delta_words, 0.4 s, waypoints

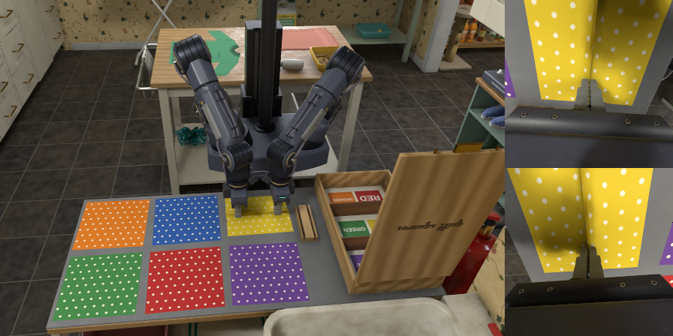R -27 933 949, 0 100 0, 11 0 -99, 2. L 97 933 962, 0 100 0, -11 0 99, 2. Base. Camera 946, 1 62 78, 100 -2 0

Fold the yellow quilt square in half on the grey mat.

R right 1 up 27 near 3 tipaway 0 close 1 L up 28 near 3 close 2 B500500500
